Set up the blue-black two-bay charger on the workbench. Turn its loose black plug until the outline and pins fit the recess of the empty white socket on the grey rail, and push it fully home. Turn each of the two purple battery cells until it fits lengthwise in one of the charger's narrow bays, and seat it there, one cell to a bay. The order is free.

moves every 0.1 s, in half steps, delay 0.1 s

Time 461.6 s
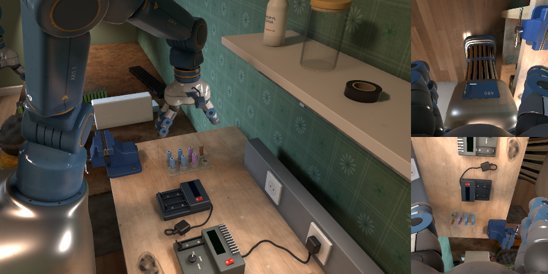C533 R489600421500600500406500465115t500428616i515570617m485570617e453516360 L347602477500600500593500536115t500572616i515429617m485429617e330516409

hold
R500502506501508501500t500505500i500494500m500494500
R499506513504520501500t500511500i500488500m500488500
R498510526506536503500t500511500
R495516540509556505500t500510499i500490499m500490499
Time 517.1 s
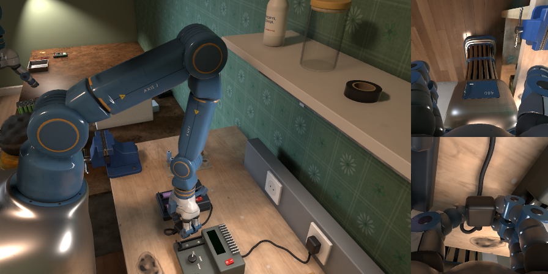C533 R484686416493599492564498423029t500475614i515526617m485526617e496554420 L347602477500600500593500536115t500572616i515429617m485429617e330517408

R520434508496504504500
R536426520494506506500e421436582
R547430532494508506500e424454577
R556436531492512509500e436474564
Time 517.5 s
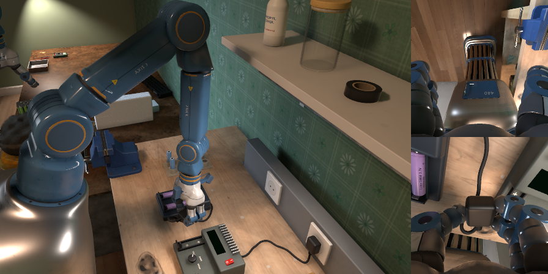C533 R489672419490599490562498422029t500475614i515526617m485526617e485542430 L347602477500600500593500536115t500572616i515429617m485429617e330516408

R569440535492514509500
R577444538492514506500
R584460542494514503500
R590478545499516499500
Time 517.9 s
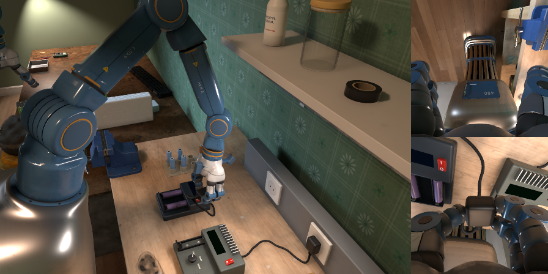C533 R503658427484598486554497416029t500475614i515526617m485526617e474538441 L347602477500600500593500536115t500572616i515429617m485429617e330516409

R591496543505518489500
R587510542512516473500
R577526538522514454500
R561534531527512446500
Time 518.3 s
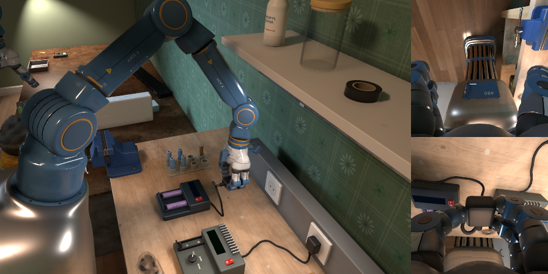C533 R522657436491599491543496410029t500475614i515526617m485526617e477544443 L347602478500600500593500536115t500572616i515429617m485429617e330516409

R537524516519508457500
R518514504511504471500
R509512503509502479500
R503512500507502481500
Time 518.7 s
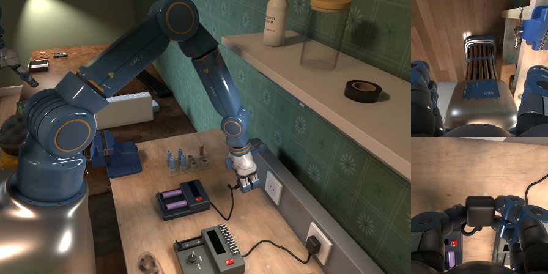C533 R531662441521598505536497407029t500475614i515526617m484526617e482542436 L347602477500600500593500536115t500572616i515429617m485429617e330516409

R503510500507502481500
R509506503507500481500
R513504504508500480500
R509516505512500470500
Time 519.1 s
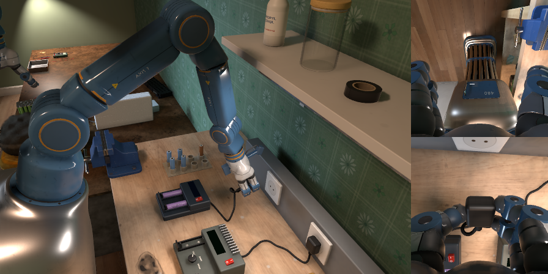C533 R533665441534593509534496406029t500475614i515526617m484526617e490542419 L347602477500600500593500536115t500572616i515429617m485429617e330516409

R507524507519502454500
R509528508526500441500
R509532508528500436500
R506534508528500433500
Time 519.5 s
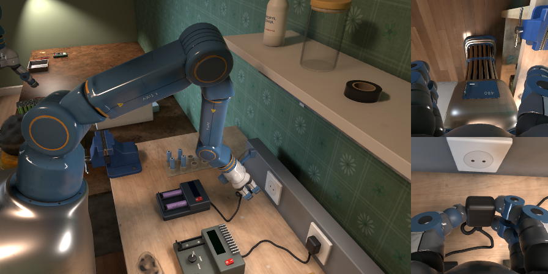C533 R535669442562576519533497405029t500475614i515526617m484526617e501555404 L347602477500600500593500536115t500572616i515429617m485429617e330516409

R503536508527500434500
R502534507523500442500
R500526503516500457500
R497516503509500473500
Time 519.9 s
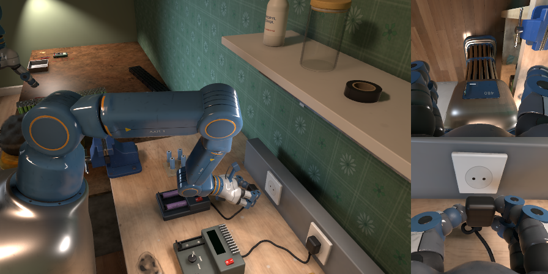C533 R536676443589536529531501405029t500475614i515526617m484526617e507586402 L347602478500600500593500536115t500572616i515429617m485429617e330516409

R497510500504498487500
R499504501
Rt500525484m501476486
hold
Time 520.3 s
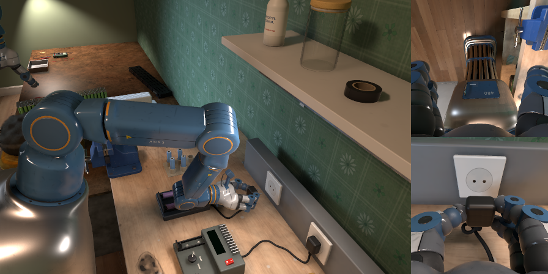C533 R536678443592523531531501405029t500475614i515526617m484526617e506594403 L347602477500600500593500536115t500572616i515429617m485429617e330516409

R503502500
R511500503501500499500
R523498508
R537498513500500497500
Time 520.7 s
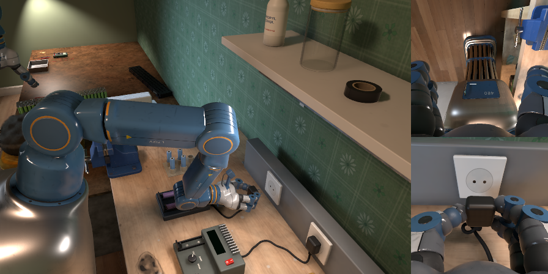C533 R537678443592523531531501405029t500474614i515526617m484526617e506595403 L347602477500600500593500536115t500572616i515429617m485429617e330516409

R543498513500500494500
R534498511
R526498508
R519498507
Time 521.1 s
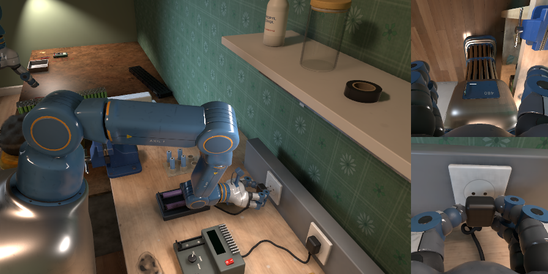C533 R545678446593521531531501405029t500474614i515526617m484526617e506594404 L347602478500600500593500536115t500572616i515429617m485429617e330516409

R516500507
R514502505
R510502504
hold
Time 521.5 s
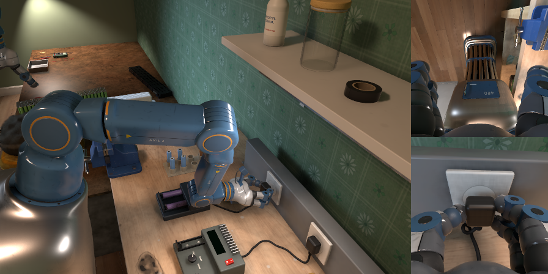C533 R548677447593520531531501405029t500474614i516526617m485526617e506594405 L347602477500600500593500536115t500572616i515429617m485429617e330516409

hold
R514502505
R521502507
R527502509
R531502511
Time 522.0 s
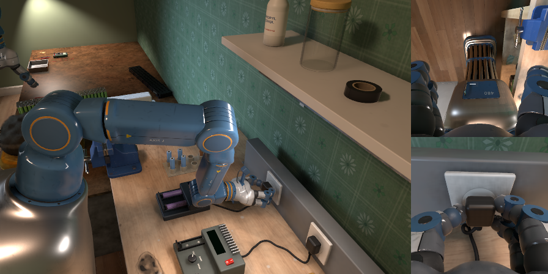C533 R549677447593520531531501405029t500474614i516526617m485526617e506594405 L347602477500600500593500536115t500572616i515429617m485429617e330516409

R534502513t500525482i500477487m500477487
R533502512
R524500509
R519500507
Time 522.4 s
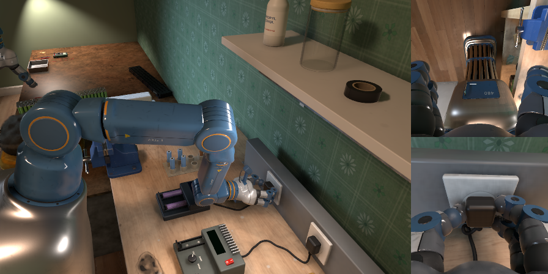C533 R551677448593521531531501405029t500475614i516526616m485526616e506594406 L346602477500600500593500536115t500572616i515429617m485429617e330516409

R509500503
R500500500
R497500497
R496500499
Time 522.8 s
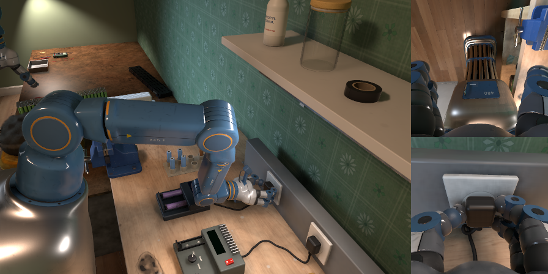C533 R551677448593520531531501405029t500475614i516526616m485526616e506594406 L347602477500600500593500536115t500572616i515429617m485429617e330516409

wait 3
R499500499t500520488i500482491m500482491
R500500500t500507497i500493498m500493498
Rt500499500i500500501m500500501
Rt500499500i500501500m500501500
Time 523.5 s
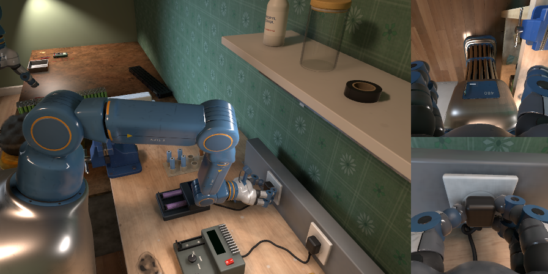C533 R551677448593520531531501405029t500474614i516526616m485526617e506594406 L347602477500600500593500536115t500572616i515429617m485429617e330516409

Rt500499500i500502500m500502500
R493500499t500499499i500502499m500502499
R480500492e501504487
R464492485t500492501i500508500m500508500e501498490
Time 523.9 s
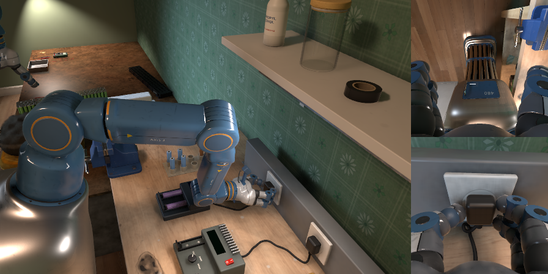C533 R550677448593520531531501405035t500472614i516529617m485529617e506594406 L347602477500600500593500536115t500572616i515429617m485429617e330516409

R452478481t500487501i500512500m500511500e503484489
R449452481t500488502i500511501
R454434481m500507500
R469440487
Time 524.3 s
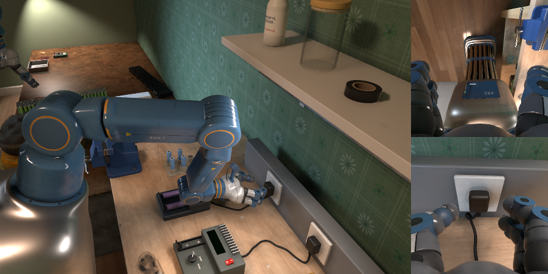C533 R539670444593521531532501405054t500461615i516538617m485538617e507590403 L347602477500600500593500536115t500572616i515429617m485429617e330516409

R481458493t500498500
R491480497
R499494499
hold
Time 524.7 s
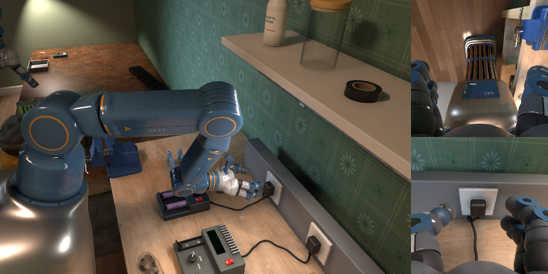C533 R535663442593521531532501405059t500458616i516540617m485540617e507581402 L347602477500600500593500536115t500572616i515429617m485429617e330516409

hold
hold
hold
hold
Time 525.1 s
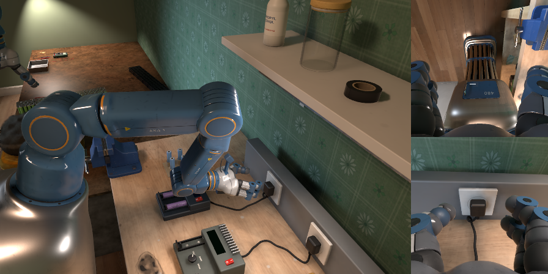C533 R535663442593520531531501405059t500458616i516540617m485540617e507581402 L347602477500600500593500536115t500572616i515429617m485429617e330516409

hold
hold
hold
hold
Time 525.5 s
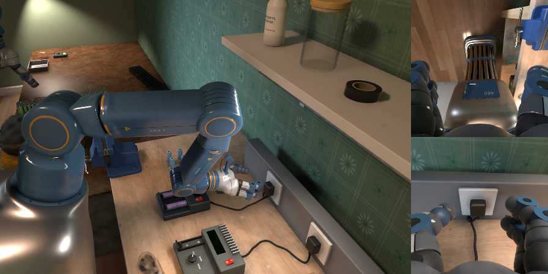C533 R535663442593520531531501405059t500458616i516540617m485540617e507581402 L347602477500600500593500536115t500572616i515429617m485429617e330516409

done
